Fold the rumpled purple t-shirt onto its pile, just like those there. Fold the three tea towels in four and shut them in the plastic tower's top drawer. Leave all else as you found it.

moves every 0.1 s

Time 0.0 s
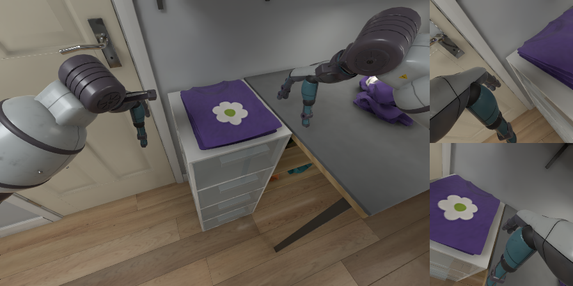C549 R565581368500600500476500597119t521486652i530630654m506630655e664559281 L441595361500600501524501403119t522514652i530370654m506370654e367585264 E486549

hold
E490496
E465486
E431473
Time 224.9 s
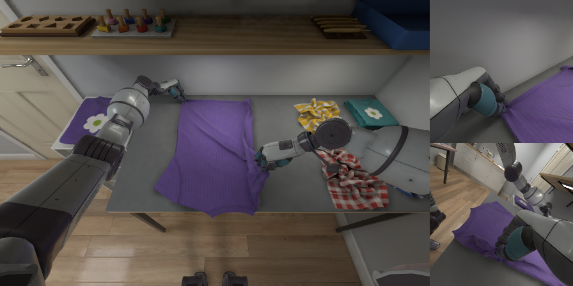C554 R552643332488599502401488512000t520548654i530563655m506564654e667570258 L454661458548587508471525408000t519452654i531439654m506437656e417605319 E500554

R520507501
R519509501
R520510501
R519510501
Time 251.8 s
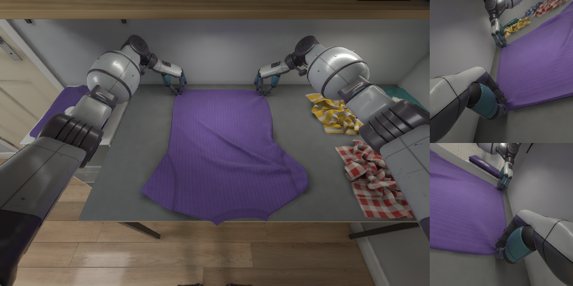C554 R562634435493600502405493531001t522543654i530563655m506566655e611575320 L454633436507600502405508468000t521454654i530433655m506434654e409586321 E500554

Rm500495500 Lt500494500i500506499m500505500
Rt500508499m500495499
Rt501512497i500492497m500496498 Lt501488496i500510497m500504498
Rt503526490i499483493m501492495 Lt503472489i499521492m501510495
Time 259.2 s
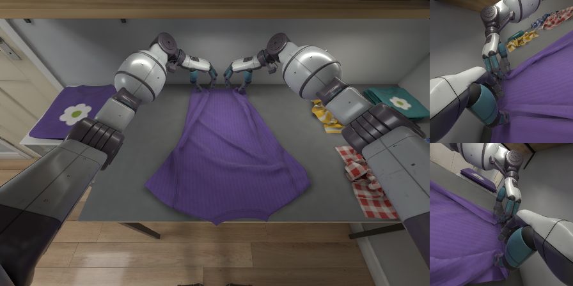C554 R526625434481598506407480531039t521528653i530588655m506588654e603578322 L490624435519598507407520469040t521472653i530412655m506412655e421591322 E500554

R504485492 L496486492
R508487488e518495493 L493488487e483502494
R513490479499499500500e526497487 L488491478499501501500
R517491470499498499500e532499482 L484492470
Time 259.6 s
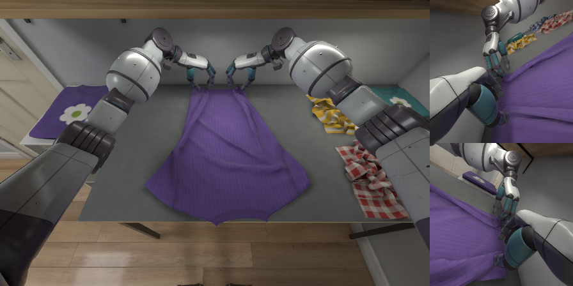C554 R529619428482598506407481531040t521528653i530588655m506588655e611577319 L487619429518598506407519470041t521473653i530412655m506412655e414592318 E500554

R522495462499498498500e537501476 L481494463499502501500
R525495459499498498500e539501472 L478495459499502501500
R526497457499497499500e538500470 L477496457499502502500
R525498456498497499500e536498470 L477498456498503502500
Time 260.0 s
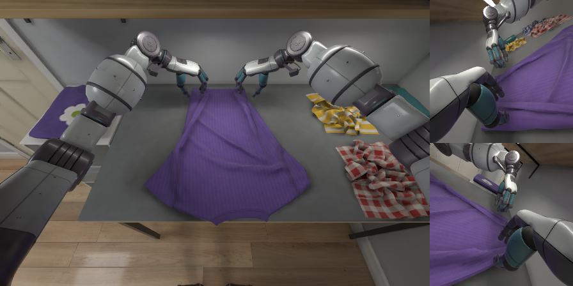C554 R540617412485599506405484528040t521528653i530588655m506588655e628577307 L478617412515599506406517472041t521473653i530412655m506412655e399598308 E500554

R525497457498498499500e535496469 L478497457498503501500
R526497457498498499500e533495469 L477497457498502501500
R526497457498498498500e532493468 L477497457498502502500
R526496457499497498500e530491467 L477496456498503502500
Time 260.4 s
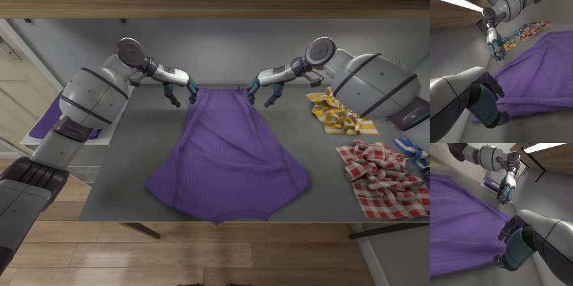C554 R551615393487599504404487526040t521528653i530588655m506588655e643574293 L468615394513599505404514474041t521473653i530412655m506412655e385601295 E500554

R525497457e529490466 L477497456
R525496458498498499500 L477497457498502501500
R524498457498498498500 L479499457498502502500
R522498459498497498500 L480498458498502502500
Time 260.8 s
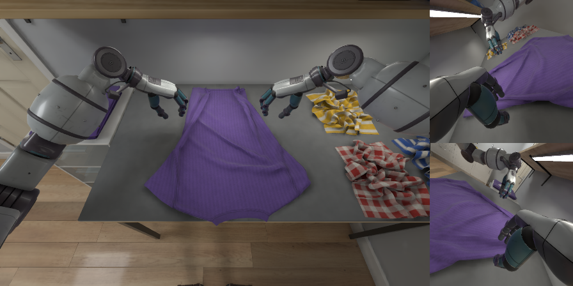C554 R561614375490599504403489523040t521528653i530588655m506588655e655570278 L459614375510599504403511477041t521473653i530412655m506412655e372601282 E500554

R519502459 L483500458498503501500
R515503460499498500500 L485502459499503500500
R513505461499497500500e518484469 L488504460499503500500
R511505462e516482471 L489505460
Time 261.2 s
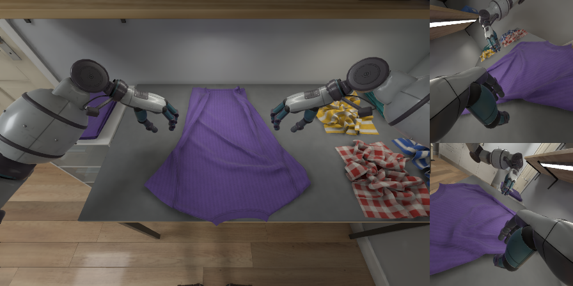C554 R568615358491600503402490520040t521528653i530588655m506588655e664563264 L453614357510600503402510480041t521473653i530412655m506412655e361599268 E500554

R510506463499498500500 L490505460499502500500
R510506462499497501500 L490505460499503500500
R510506462499497501500 L490505460499503500500
R510506462499498500500 L491505461499503499500
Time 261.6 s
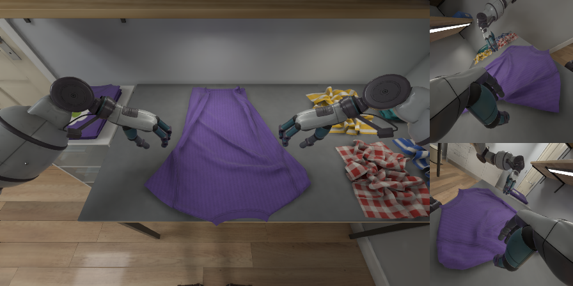C554 R573617342490599502402490516040t521528653i530588655m506588655e670555250 L449616340509600502402510484041t521473653i530412655m506412655e352594253 E500554

R510506463499498500500 L491505461
R510506462499497500500 L490505460499502500500
R510506462 L490505460499503500500
R509505465499498500500 L491504463
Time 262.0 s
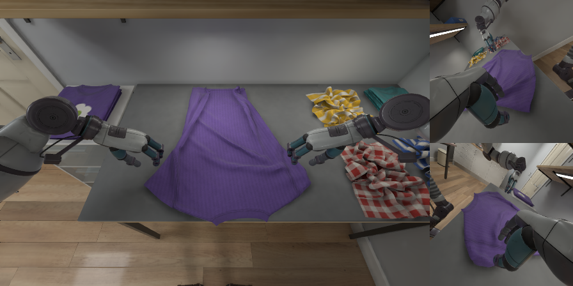C554 R577620325491600502401490513040t521528653i530588655m506588655e674544237 L445619323510599502401510487041t521473653i530412655m506412655e343585237 E500554

R506503478 L494503477
L498501492
hold
hold
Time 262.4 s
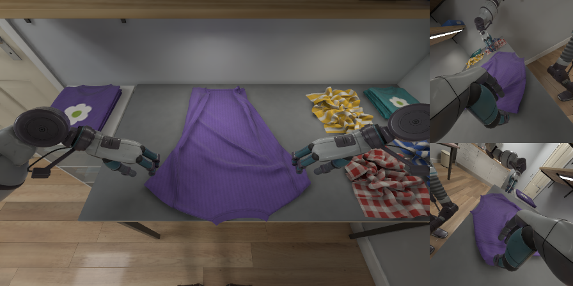C554 R579621320491600501401490512040t521528653i530588655m506588655e675540234 L444619317510599501401510488041t521473653i530412655m506412655e340579232 E500554

hold
hold
R500499498 L499500499
L499500499
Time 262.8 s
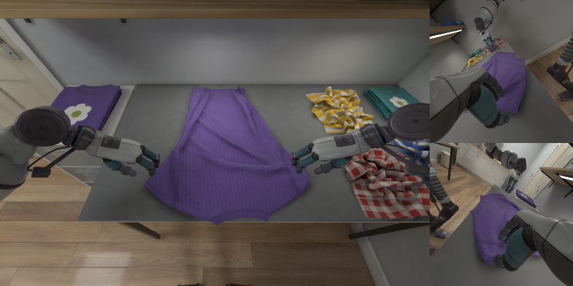C554 R579620320490600501401490512040t521528653i530588655m506588655e675540234 L444619317510599501401510488041t521473653i530412655m506412655e340579232 E500554

hold
hold
R506509499500496501500 L497508496500504500500
R511518498501493501500 L495517492500507499500
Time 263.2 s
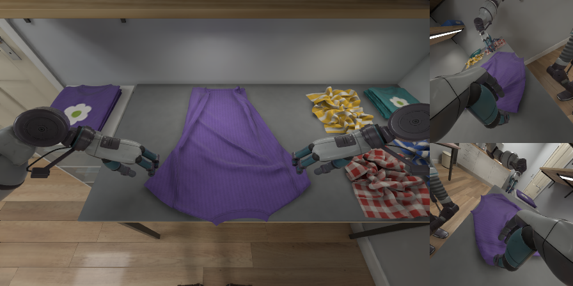C554 R580622320490599501401490510040t521528653i530588655m506588655e675540234 L443620316510599501401510490041t521473653i530412655m506412655e340579232 E500554

R514523498500492502500 L494522490500508498500
R514521499500493501500 L494521491500508498500
R509517499500495500500 L496517494
R503512500500498500500 L499512498
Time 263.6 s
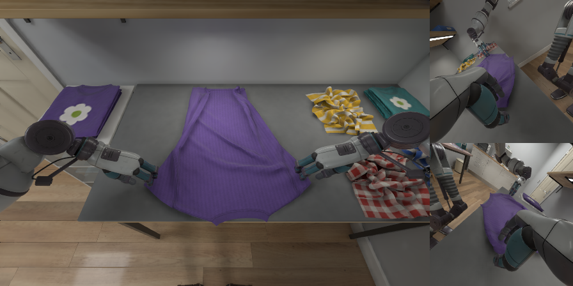C554 R585630319488599500401488500040t521528653i530588655m506588655e675543235 L441629313513599500401513500041t521473653i530412655m506412655e340580228 E500554

R500509500 L500509499
R500508500 L500508500
R500505500
hold
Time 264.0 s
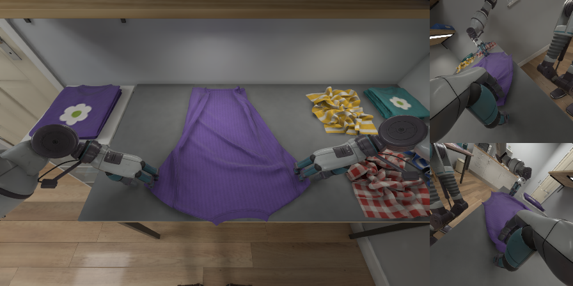C554 R585633319488599500401488500040t521528653i530588655m506588655e675544235 L441632313512599500401512500041t521473653i530412655m506412655e341582228 E500554

hold
hold
hold
L501501501
hold
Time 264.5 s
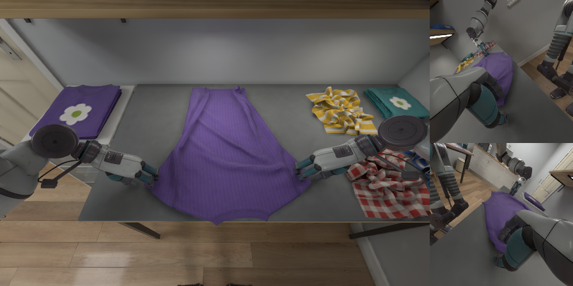C554 R585633319489599500401489500040t522528653i530588655m506588654e675544235 L441632313512599500401512500041t521473653i530412655m506412655e341582228 E500554

hold
hold
L502502501t500499500
Rt499499501 L502504501
L502504501
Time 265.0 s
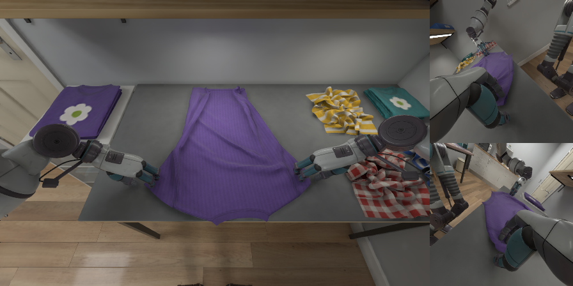C554 R585633319489599500401489500040t521528653i530588655m506588654e675544236 L441632313512599500401512500041t522473653i530412655m506412655e341583229 E500554

Lt499498500
Rt500498500
hold
hold
R498503501t500503500i500496500m500498500 L503504501t499496500i500502500m500503500
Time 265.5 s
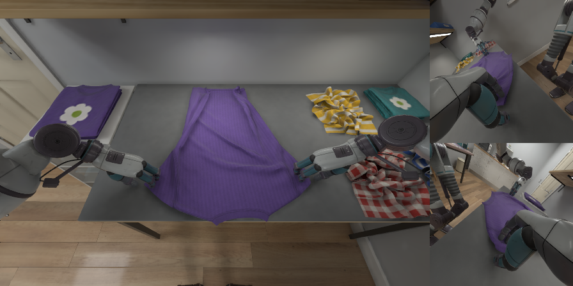C554 R585633319489599500401489500040t521528653i530588655m506588654e675544236 L441632313511599500401511500041t522473653i530412655m506412655e341583229 E500554

R497503501t500505500i500494500m500495500 L504504501t500494500i500505500m500506500
R496503500i500494500m500495500 L505504501i500505500
R496504500t500506500i500494500m500495500 L505504501t500493500i500505500m500506500
R496503500t500505500i500494500m500495500 L505504500t500494500i500505500m500506500
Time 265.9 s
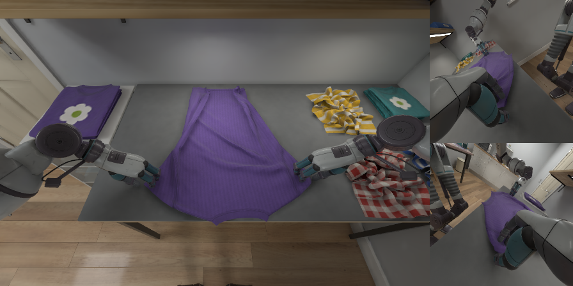C554 R584633319489599500401489500032t521530654i530581655m506583655e674545236 L443632313511599500401511500033t522471654i530417655m506418655e342584230 E500554

R495503500t500506500i500493500m500495500 L505504500t499494500i500505500m500506500
R495504501t500506500i500493500m500495500 L505504500t500493500i500505500m500506500
R496504501t500507500i500493500m500495500 L505504501500500499500t500493499i500505500m500506499
R496504500t500507499i500493499m500495500 L505504501t500492499i500505500m500506499
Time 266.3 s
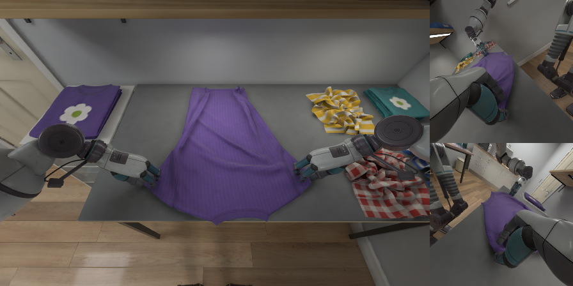C554 R582633319489599500401489500020t521534654i530573655m506577655e674546237 L444632313511599500401511500021t521466654i530424655m506426655e342585231 E500554

R495504500t500508499i500493499m500495500 L505504501t500492499i500505500m500506500
R495503500t500507500i500494500m500495500 L504504500i500505500
R496503500t500506500i500495500m500495500 L504503500t500495500i500505500m500505500
R496503501t500506500i500494500m500495500 L504503501t500495500i500505500m500505500
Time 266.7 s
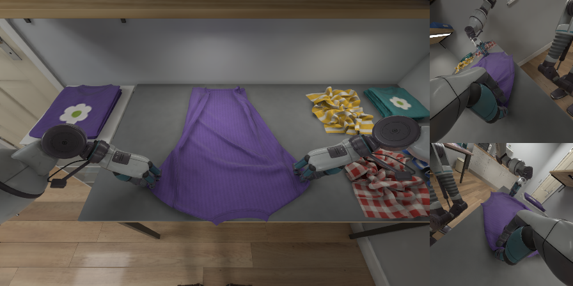C554 R581633319489599500401489500007t521541654i530566655m506570655e674546237 L446633313511599500401511500008t521460653i530430655m506432655e343586231 E500554

R496503501t500508499i500495499m500494500 L504503501t500495500i500506500m500505500
R496503500t500508499m500494499 L504503501t500494500i500506500m500505500
R496503500t500508499m500494499 L504503500t500494500i500506500m500504500
R496503500t501505498m500499499 L503503500t500494499
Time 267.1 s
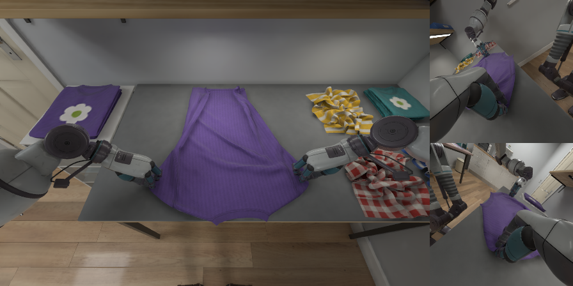C554 R579633319488599500401488500000t521544654i531563655m506565655e674547237 L447632313512599500401512500000t521455654i530436655m506438654e344588232 E500554

R496504500t502519494i499489496m500495498 L503504501t500492499
Rt504532487i498479491m501491495 Lt501490497i500507497m500502499
Rt506542481i497473487m501487494 Lt502476492i499516494m501506497
R499503501 L501504500t505462483i498524488m501511494
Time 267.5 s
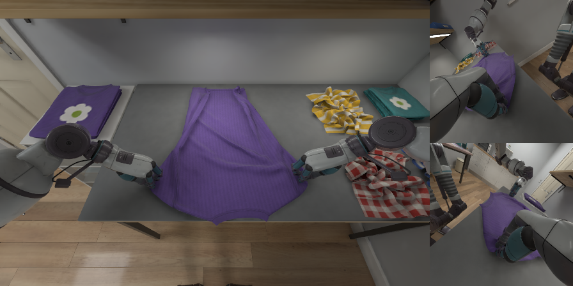C554 R579633319488599500401488500000t521545654i530561655m506563654e674548238 L448633313511599500401511500000t521455654i530438655m506441653e344588232 E500554

Rt506541481 Lt506458480i497527487m501511494
Lt507463482
Rt506541481 Li498522488
hold
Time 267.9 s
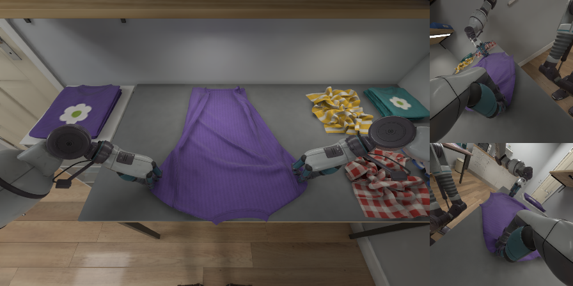C554 R578633319488599500401488500000t521546654i531561654m506562654e674548238 L448633313512599500401512500000t519448652i530442653m507443653e344589232 E500554

hold
hold
R499499499 L499498500
R498494498 L497493500
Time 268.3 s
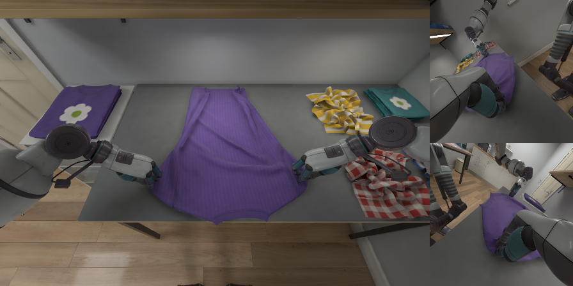C554 R578633318488599500401488500000t521546654i531561655m506562654e674547237 L448632313512599500401512500000t519448652i530441654m507442653e344588231 E500554

R497491497 L495491500
R498490497 L495490499
R498490497 L496490499
R498491497 L496490499
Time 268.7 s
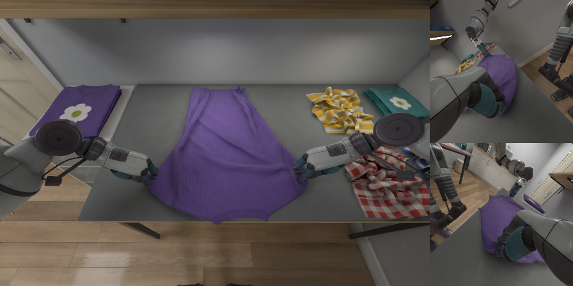C554 R577628317488599500401488500000t521546654i531561655m506562654e674545236 L446628313512599500401512500000t519448652i530441654m507442653e342585231 E500554

R495494494 L493494498
R492497492 L490497497
R491498490 L489498496
R491499490 L489499496t503492498i499501499m499497500e492482493
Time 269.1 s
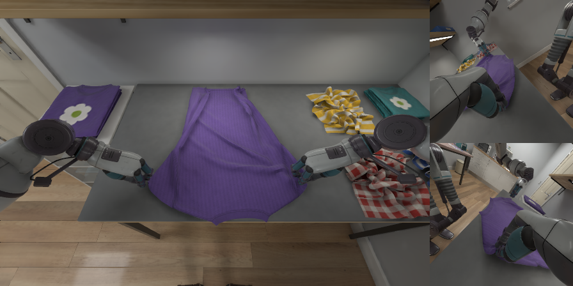C554 R574627314488599500401488500000t521546654i531561655m506562654e675544235 L442626311512599500401512500000t519448652i530441654m507442653e340580229 E500554

R492499490 L489499496
R492499490 L489499496t504487495i500505497m499499499
R491499490 L489499496t504485494i500509496m500502499
R491499491 L489499496t504486494m500502499
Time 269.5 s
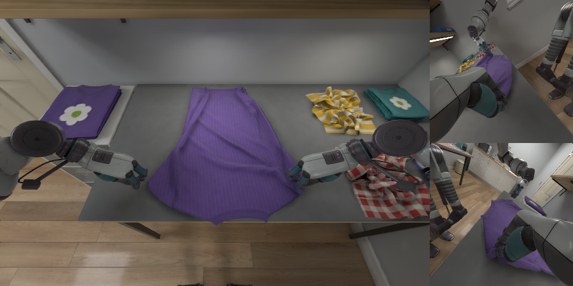C554 R570627310488599500401488500000t521546654i531561655m506562654e675543235 L437626309512599500401512500000t519446652i531438654m506439653e337572226 E500554

Lt503489494i499508496m500501499
R498500498 L498500499t502496497i500503498m499499500
Lt501503500i500498501m499496502
Lt501503500i500497501
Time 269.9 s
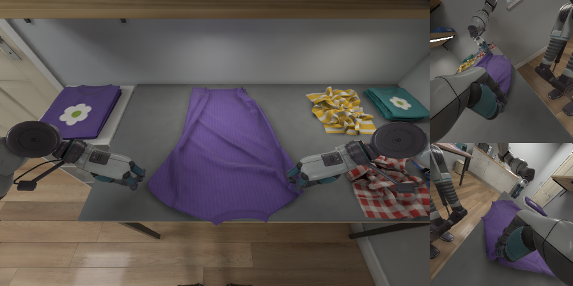C554 R569626309488599500401488500000t521546654i531561655m506562654e675543234 L436626309512599500401512500000t519448651i531437654m505437654e336570225 E500554

Lt501503500i500497501
hold
Lt501495499i500503499m500502500
R501501501 Lt503480493i499513494m501507497
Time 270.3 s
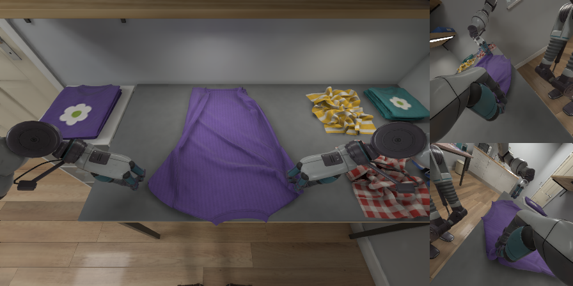C554 R569626309488599500401488500000t521546654i531561655m506562654e675543234 L436626309512599500401512500000t520448651i532436654m504436654e336570225 E500554

Lt505469485i498522489m502511494
Lt504473486i498519490
Lt504481491i500514494m501506497
Lt505488495i506511496m500504498
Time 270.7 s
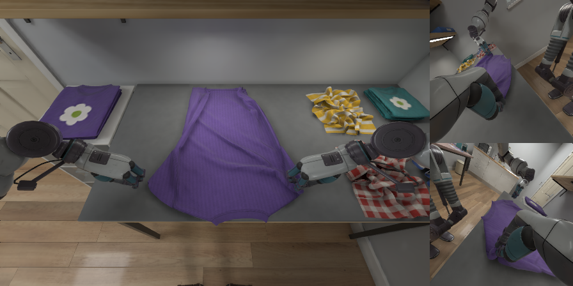C554 R570627309488599500401488500000t521546654i531561655m506562654e675543234 L436626309512599500401512500000t518444649i530436654m505437654e336570225 E500554

Lt504496497i506506498m500501499
L500499500t501501499i500501500m499499500
R500495505 L503496503t500508501i499494502m499494501
R500490510 L506493506t499523503i500480503m499480503
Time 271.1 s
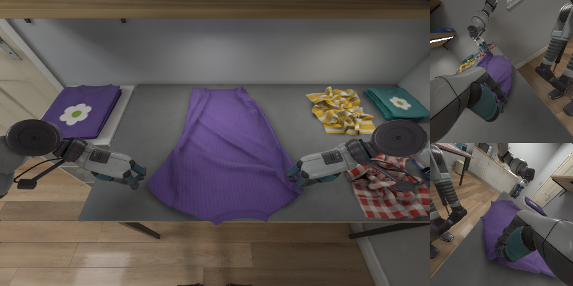C554 R570625310488599500401488500000t521546654i531561655m506562654e675543235 L437624310512599500401512500000t519449649i533434655m503433654e336570225 E500554

R498488512 L507493507t500533503i501472503m499472502
R496489512 L506494507t500528502i501473501m501479500
R493490509 L506495506t501515501i498485499m502487499
R489492505e498506509 L506496505t501504500m502495499
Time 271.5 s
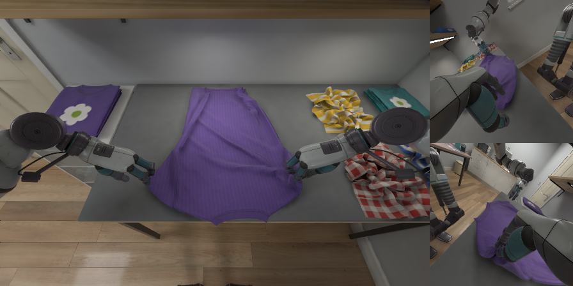C554 R567621315488599500401488500000t521546654i531561655m506562654e674546238 L440622312512599500401512500054t519480652i532405656m504407655e338575229 E500554

R486493503e498505510 L505497504t501500501i498500499
R485494502 L505498504t501499501i499501499
R484494501 L504498504t501499501
R484494501 L504498504
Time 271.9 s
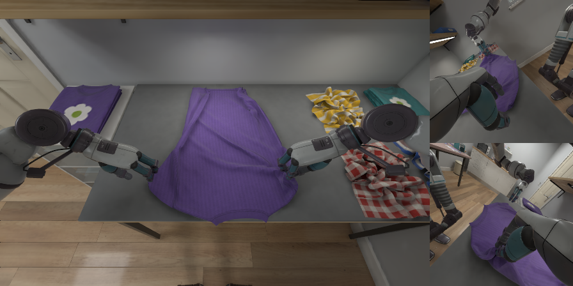C554 R561618315488599500401488500000t521546654i531561655m506562654e673549242 L442621314512599500401512500053t520479653i531406655m505406655e339578231 E500554

R484494501 L505498503t501499500i499500500m501501500
R483495501 L505499503t501499500
R484495501 L505499503t501498500i499501500
R484496501 L504499503
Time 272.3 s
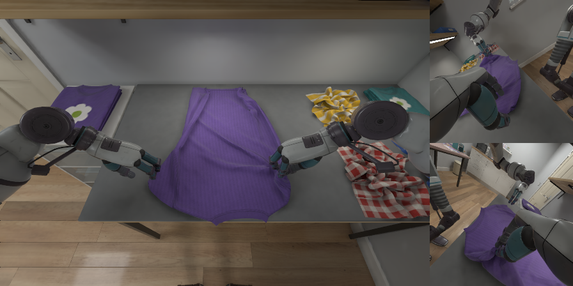C554 R554616316488599500401488500000t521546654i531561655m506562654e671554247 L444621316512599500401512500051t521478653i530406655m506407655e341581234 E500554

R485499501 L504499503
R485502501 L504499503
R485504500 L504500503
R485506500 L504500502
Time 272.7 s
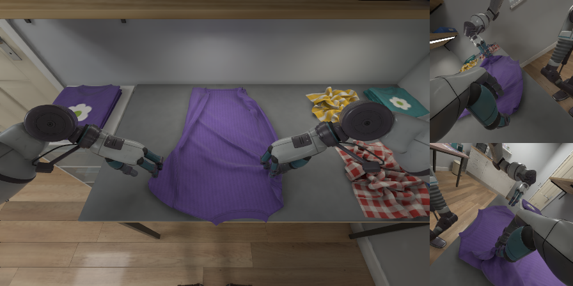C554 R547617316488599500401488500000t521546654i531561655m506562654e669559251 L445620317512599500401512500050t521477653i530406655m506407655e342583236 E500554

R485506500 L504500502
R485506500 L504500502
R486507500 L504500502
R486507500 L503500502
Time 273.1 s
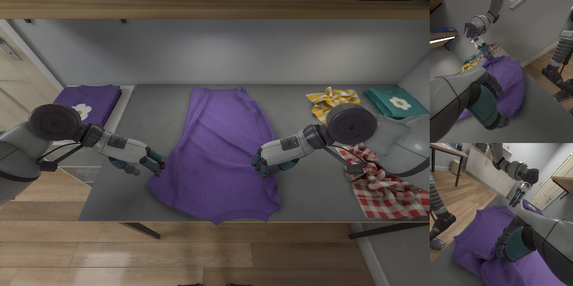C554 R541620316488599500401488500000t521546654i531561655m506562654e666564256 L447620318512599500401512500050t521477653i530406655m506407655e343585237 E500554

R487508500500500501500 L503500502
R488509500500500503500 L502500502
R489511499500500504500 L502500501
R490512499501500504500
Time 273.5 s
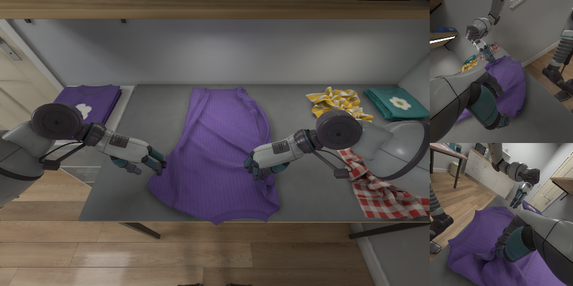C554 R536624316484599499401484500000t521546654i531561655m506562654e664569258 L448620318512599500401512500050t521477653i530406655m506407655e344586238 E500554

R489512500501500504500e497507503 L502500500
R489511500500500504500 L502500501
R493507501 L501500501
hold
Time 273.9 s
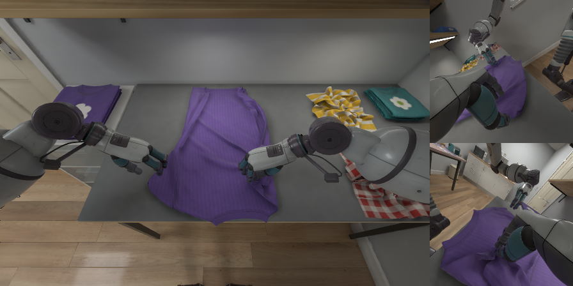C554 R532628316480598500402480500000t521546654i531561655m506562654e663572259 L449620318512599500401512500050t521477653i530406655m506407655e344587239 E500554

hold
hold
hold
hold
R498501500
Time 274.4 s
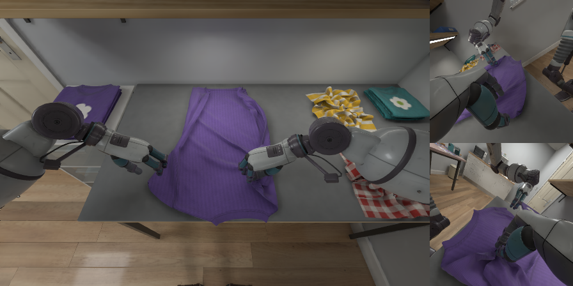C554 R532628316480598500402480500000t521546654i531561654m506562654e663572259 L449620318512599500401512500050t521477653i530406655m506407655e344587239 E500554

R497501500t504531487i498483492m501495496
R496501500t502507495i499504499m500510499
R496501500t501485499i500521500m500522501
R496501500t502480500i502525500m500519500
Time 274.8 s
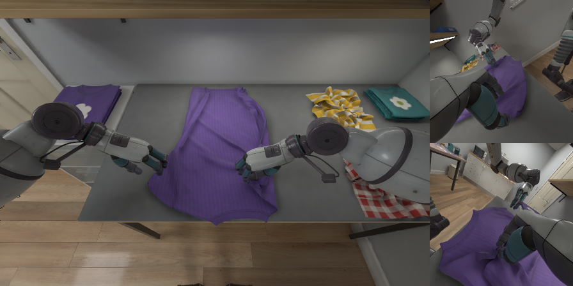C554 R531628316480598500402480500004t520546652i529568654m506573653e662573260 L449620318512599500401512500050t521477653i530406655m506407655e344587239 E500554

R496501500t501478502i501523500m500518501
R496501500t500491501i500510500m500508501
R497501500i500502500m500504501
R498501500t500501500i500499500
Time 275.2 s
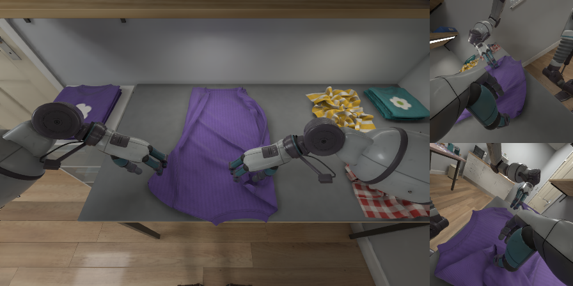C554 R529628316480598500402480500042t521527653i530589655m506589655e661574261 L449620318512599500401512500050t521477653i530406655m506407655e344587239 E500554

Ri500499500
hold
hold
R495493500
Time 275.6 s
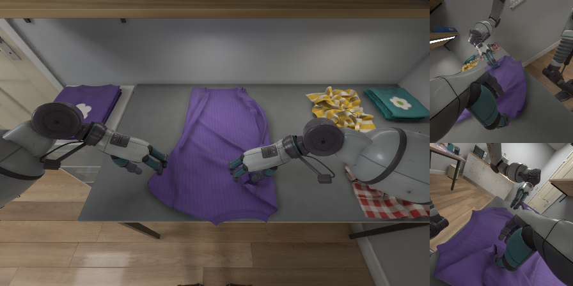C554 R529628316480598500402480500041t521527653i530588655m506589655e661575261 L449620318512599500401512500050t521477653i530406655m506407655e344587239 E500554

R490487501
R490485505
R495486510
R503488518500501499500
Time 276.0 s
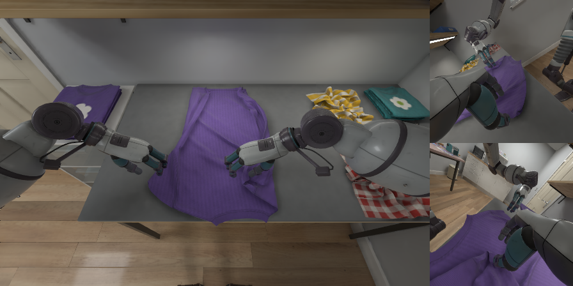C554 R526622319480598500402480500041t521527653i530588655m506589655e659575265 L449620318512599500401512500050t521477653i530406655m506407655e344587239 E500554

R510489525500502498500
R515490531500502497500
R518492535500502497500
R520492537500502497500e497493511
